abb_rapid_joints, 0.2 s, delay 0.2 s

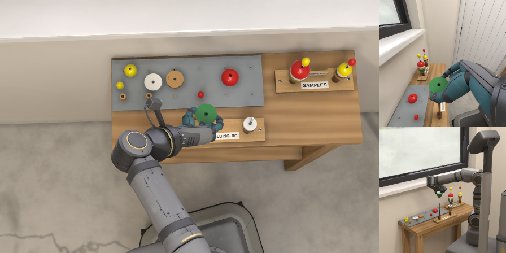R joints -19 -9 -4 115 126 -87 -15, 405 -86 225, 57 -38 -73, -57 -82 -1, 27, tips 13 10 105, 12 64 105, 5 37 54. Torso joints 443. Camera 187 6 1318, 18 -5 -98, -27 -96 -1
MoveAbsJ [-18.9,-8.7,-3.7,114.9,125.9,-86.6,-14.9], vmax, fine, tool0;
g_MoveTo 27.3;
Set_thumb [12.6,10.5,104.5];
Set_index [12.3,63.9,105.0];
Set_middle [5.3,36.9,54.4];
Set_torso [443.3];

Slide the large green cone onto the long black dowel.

MoveAbsJ [-18.9,-7.6,-3.5,115.9,125.6,-86.0,-13.0], vmax, fine, tool0;
g_MoveTo 12.2;
Set_thumb [12.9,18.2,103.5];
Set_index [13.1,56.4,104.0];
Set_middle [5.3,36.9,54.3];
